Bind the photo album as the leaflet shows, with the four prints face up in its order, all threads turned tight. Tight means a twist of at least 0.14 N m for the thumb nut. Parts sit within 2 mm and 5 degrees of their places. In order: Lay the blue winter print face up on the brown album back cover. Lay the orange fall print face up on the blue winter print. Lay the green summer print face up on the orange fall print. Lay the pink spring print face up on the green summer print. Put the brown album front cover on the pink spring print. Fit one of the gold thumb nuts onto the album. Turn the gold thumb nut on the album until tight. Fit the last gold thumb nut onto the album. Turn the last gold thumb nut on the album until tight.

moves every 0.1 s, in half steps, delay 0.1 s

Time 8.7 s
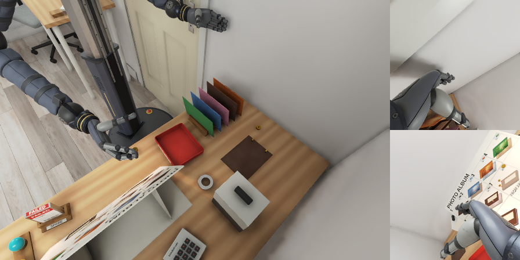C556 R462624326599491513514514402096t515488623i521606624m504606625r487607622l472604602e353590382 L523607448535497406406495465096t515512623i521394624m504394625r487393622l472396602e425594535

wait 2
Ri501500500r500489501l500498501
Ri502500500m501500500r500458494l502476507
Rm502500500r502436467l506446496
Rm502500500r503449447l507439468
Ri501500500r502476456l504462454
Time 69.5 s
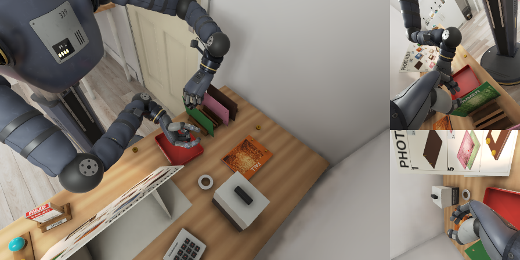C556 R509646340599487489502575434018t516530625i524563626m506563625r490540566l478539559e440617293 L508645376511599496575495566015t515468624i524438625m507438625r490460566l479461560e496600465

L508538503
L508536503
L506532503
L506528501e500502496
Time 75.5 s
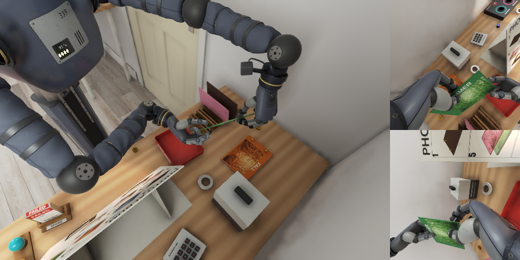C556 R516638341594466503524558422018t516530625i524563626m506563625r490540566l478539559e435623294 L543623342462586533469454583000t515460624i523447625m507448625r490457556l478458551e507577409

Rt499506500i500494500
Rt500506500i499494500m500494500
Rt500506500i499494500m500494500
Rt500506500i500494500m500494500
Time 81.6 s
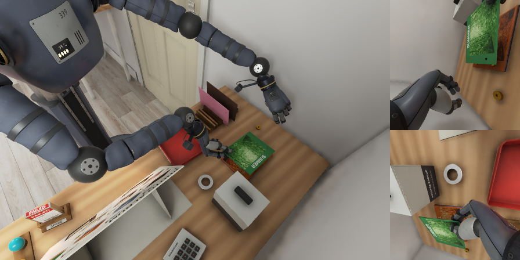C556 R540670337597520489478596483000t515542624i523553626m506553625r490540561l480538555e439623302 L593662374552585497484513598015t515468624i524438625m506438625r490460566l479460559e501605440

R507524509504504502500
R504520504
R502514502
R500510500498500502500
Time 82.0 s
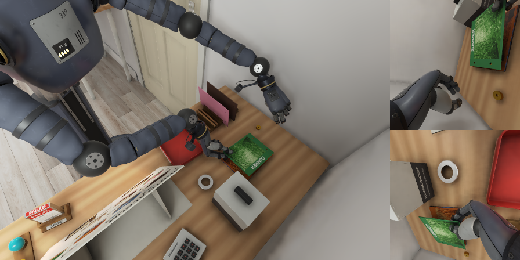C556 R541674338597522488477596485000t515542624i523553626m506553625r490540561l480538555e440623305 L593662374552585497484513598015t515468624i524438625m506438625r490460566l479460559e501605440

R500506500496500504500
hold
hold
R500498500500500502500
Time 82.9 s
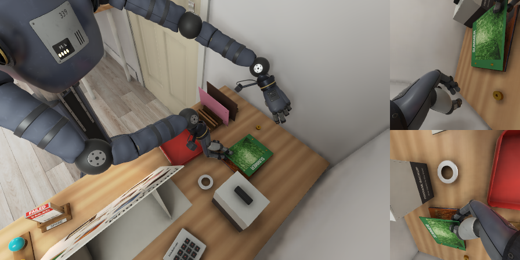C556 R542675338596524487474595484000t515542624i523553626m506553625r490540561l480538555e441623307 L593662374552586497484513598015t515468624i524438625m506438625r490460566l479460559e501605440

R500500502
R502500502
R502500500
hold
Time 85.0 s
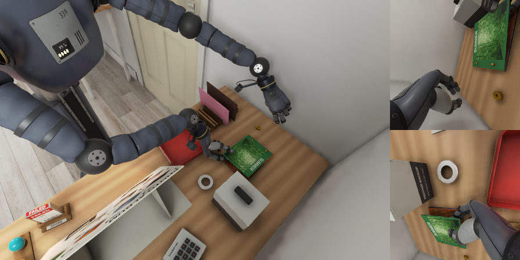C556 R542675338596524487474595484017t515531624i523564626m506563625r490541563l479539556e441623307 L593662374552585497484513598015t515468624i524438625m506438625r490460566l479460559e501605440

R500500498502500504500r500500502l500500502 L492492501502504500500
R502502496505502511500r500500502 L473482507504512504500e503486534
R507502495510504519500 L456470514505520507500
R509504495513506525500l501501501 L442460518507524509500
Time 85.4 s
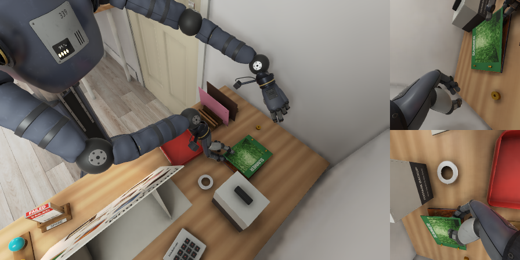C556 R542676338595530487469594486018t515531624i523564626m506563625r490540566l478539558e442622307 L589660375550586496490511599015t515468624i524438625m506438625r490460566l479460559e501604443

R511506495515506528500 L432456519509528511500
R511506493517506530500e535464514 L430452519511530511500
R511506491517506530500e539456516 L430454517511530511500
R511508491517506530500e540454526 L432458517511530513500
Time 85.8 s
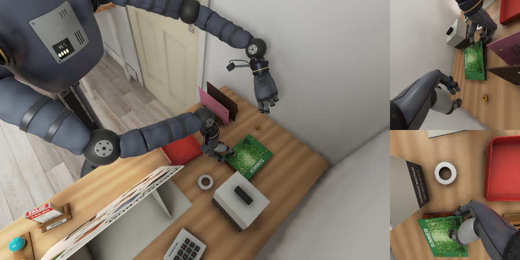C556 R544678336586550488449586499017t515531624i523564626m506562625r490541566l479539559e448617310 L575650379543590492510504599015t515468624i524438625m506438625r490460566l479460559e500599456

R503506486513504525500e528462517 L432462517509532513500
R492506475508502517500m501503501e509478491 L432468519509532513500
R479506470505502509500m501504501e496490463 L430474517511530513500
R471508469m501505502e487496448 L430480515511530511500
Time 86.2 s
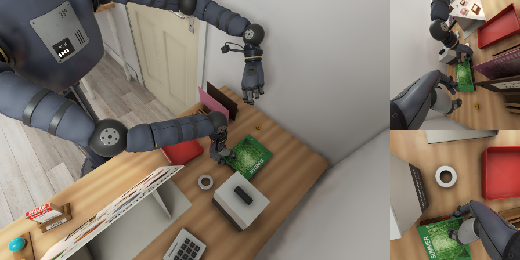C556 R543679333576564491436577507016t515531624i523564626m506560624r490541566l479539559e453609312 L560643383533594490532499595015t515468624i524438625m506438625r490460566l479460559e499594464

R467504472m500506502e482500444 L430486515511530511500
R466494478e478502443 L430494517511530513500
R467474487498500498500m500501500 L432498519509530513500
R467450493494498495500m500499499 L432502517509530511500
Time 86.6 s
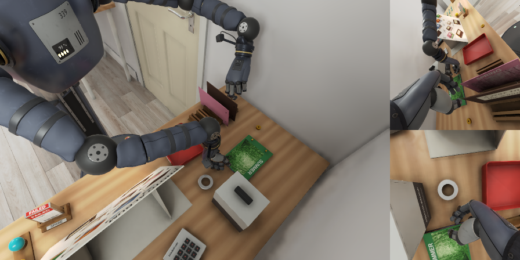C556 R536679328576565490436576508019t515531624i523564626m506565626r490541566l479539559e450609301 L544641386523597491553495585015t515468624i524438625m506438625r490460566l479460559e498592468

R468436501487496489500m500498499 L434504517511530511500
R471436509480494482500 L436504516511528511500
R475446513480494482500m500499500 L444506512507524509500
R481458512484496484500 L459508510505518507500e500496504
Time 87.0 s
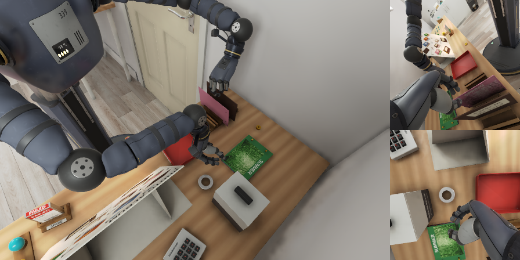C556 R530665328582555487444583497018t515531624i523564626m506564625r490541566l479539559e446606290 L529641390514599494570494571015t515468624i524438625m506438625r490460566l479460559e497592470

R487470509487498489500 L473512507503512506500
R491482505491498493500 L488514503
R496492502 L496512500
R498496500 L500506498502500500500
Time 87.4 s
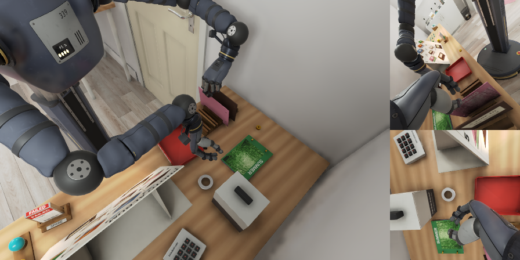C556 R527659330586548484450586489018t515531624i523564626m506563625r490541566l479539559e446605288 L524644391511599495575495566015t515468624i524438625m506438625r490460566l479460559e496592471

hold
L500500500
R500500500498500500500
hold
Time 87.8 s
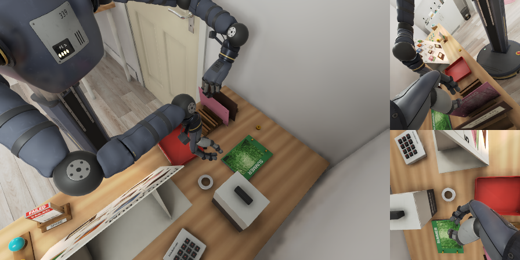C556 R527659330586548484450586489018t515531624i523564626m506563625r490541566l479539559e446604288 L524645391511599496575495566015t515468624i524438625m506438625r490460566l479460559e497592471

hold
L504516500
L508532501
L508538503
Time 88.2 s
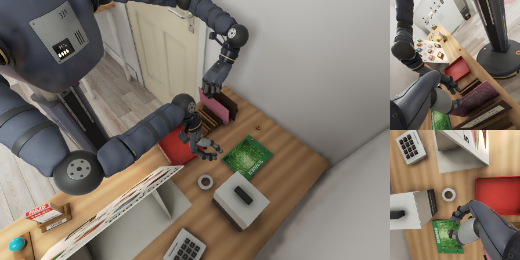C556 R527659330586548484450586488018t515531624i523564626m506563625r490541566l479539559e446604288 L525647391511599496575495566015t515468624i524438625m506438625r490460566l479460559e496593470

L508536503
L506532503
L504528500
L504522500
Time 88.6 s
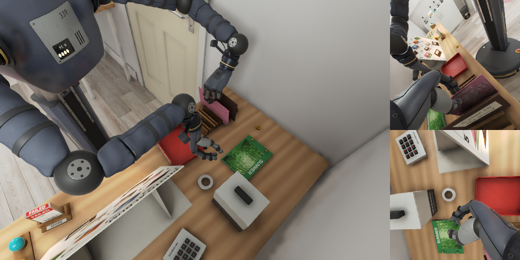C556 R527659330586548484450586488018t515531624i523564626m506563625r490541566l479539559e446604288 L527655392510599496575495566015t515468624i524438625m506438625r490460566l479460559e496596469

L504516500
hold
hold
hold
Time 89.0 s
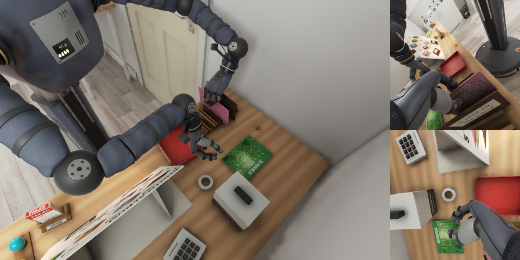C556 R527659330586548484450586488018t515531624i523564626m506563625r490541566l479539559e446604288 L527657392511599496575495566015t515468624i524438625m506438625r490460566l479460559e496597468

L500500500
R500500502500500498500 Lt500495500i500504500m500504500
R500504504495496493500 Li500505500
R498508504489492489500 Lt500495500i500505500m500505500
R495510506484488484500 Lt500495500i500506500m500505500
R493510507478486482500 Lt500495500i500506500m500505500
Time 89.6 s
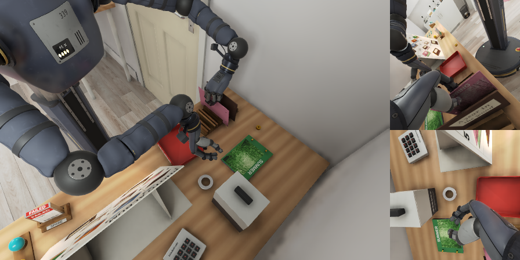C556 R527660330590542485456588482018t515531624i523564626m506563625r490541566l479539559e445605288 L527657392511599496575495566005t515463625i524443626m506443625r490460566l479460559e496597468

R491508509476486479500 Lt500495500i500506500m500505500
R489504511476488477500 Lt500498499i500502499m500501500
R484500515476488475500 Lt501492497i499504498m500502498r500500499l500500499
R482496516476488475500 Lt502485494i498506497m499505497r500500497l500500497
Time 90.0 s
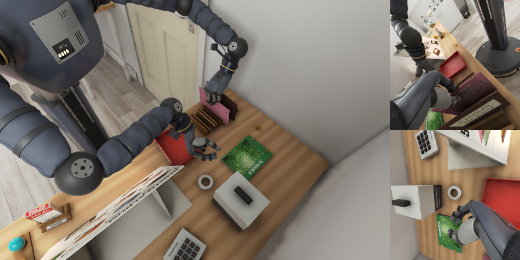C556 R526661332596527488471589464018t515531624i523564626m506563625r490541566l479539559e445607289 L527657392511599496575495566000t515461625i524447626m506447626r490460566l479460559e496597468

R478490516476490477500 Lt502482493i497508496m499507496
R475484513476492477500 L500496500t502484494r500500497
R472478515476494475500 L498478498t502484494i498509497r500500497l501500498
R468476517477496473500 L496456496l501499498
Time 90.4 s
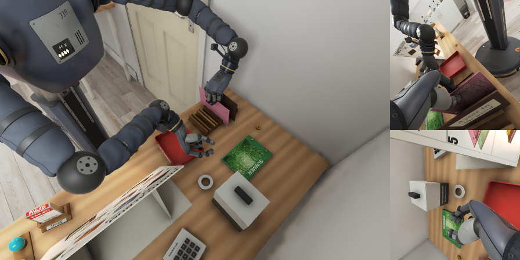C556 R521658336599507493490584447018t515531624i523564626m506563625r490541566l479539559e444609290 L527657392511599496575495566000t514459624i523447625m506447625r490460563l479460557e496597468

R462472518477496473500 L493430493r500500497l500499498
R458468518476498475500 L493414487502496500500i498509496r500500497l500500498e512464503
R454462515476500475500e491520513 L501420474506484503500
R454462513476502475500e477536510 L510436461512474505500r500499497l500500498
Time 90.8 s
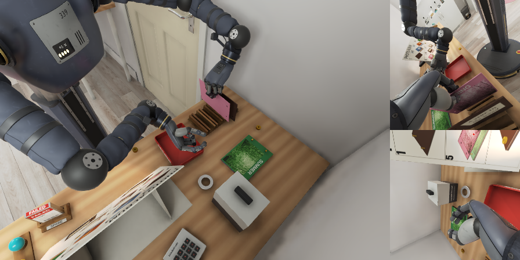C556 R513651340599487496507574433018t515531624i523564626m506563625r490541566l479539559e445611293 L526644390511599497574494567000t514459624i524448626m506447625r491460560l479460554e497592469

R459468510480502478500e475538508 L515450451513468507500
R467476507486502482500e477530506 L517456449513466507500
R479482506491502489500e481522504 L517456451514466505500i497508497r499499499l500499499
R488490503495502493500e486516503 L517456453514466505500
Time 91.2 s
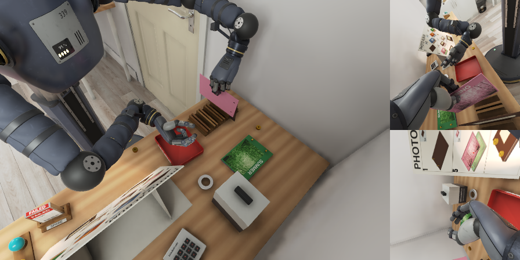C556 R504643342596472498517561423018t515531624i523564626m506563625r490541566l479539559e440618294 L529632381505600508558491581000t514459624i524448625m506447625r491459557l479460552e502587461

R494496501496500498500e490512501 L517458453514466505500
R498498500e490510499 L519460452514466505500r500498499l500499499
Re494506499 L519458452516466506500
L517458451514464505500
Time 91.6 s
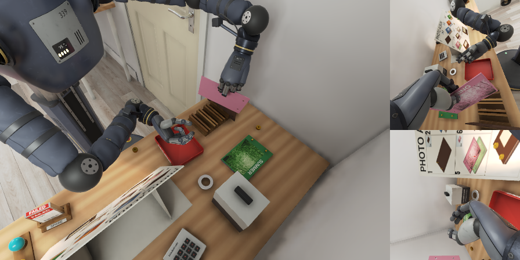C556 R503641343595469499518559421018t515531624i523564626m506563625r490541566l479539559e437621294 L533621370496598520534483593000t514459624i524448626m506447625r490457556l478458551e508581448

L517458453514464505500
L517460455513466507500
L519464454514466505500
L519472454514466505500
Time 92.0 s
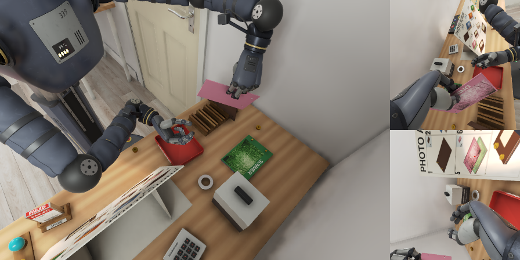C556 R503641343595469499518559421018t515531624i523564626m506563625r490541566l479539559e437621294 L536613361486595527512475596000t514459624i524448626m506447625r490457556l478458551e510576438

L517488453514466505500
L517508455516466506500
L519530456516468506500
L519544456514468505500
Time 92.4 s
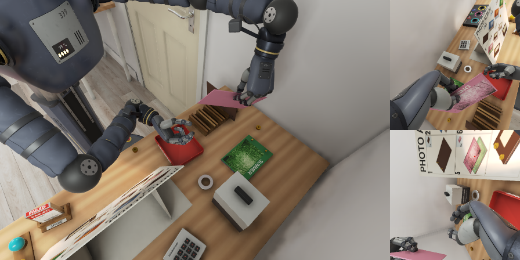C556 R503642343595469499518559421018t515531624i523564626m506563625r490541566l479539559e437621294 L540611350472590533486463592000t514459624i524448626m506447625r490457556l478458551e510571421

L514552463510472503500
L511548473508480503500
L508534485506486503500
L505520490502492500500
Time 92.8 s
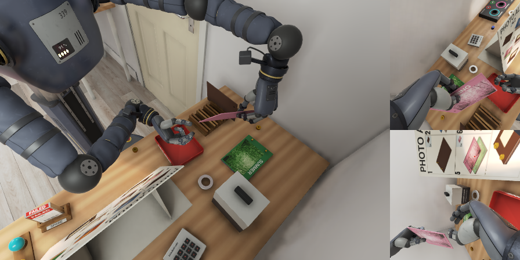C556 R503642343595469499518559421018t515531624i523564626m506563625r490541566l479539559e437621294 L543621343463587533472455585000t514459624i524448626m506447625r490457556l478458551e508574410

L502510496500496498500
hold
hold
hold
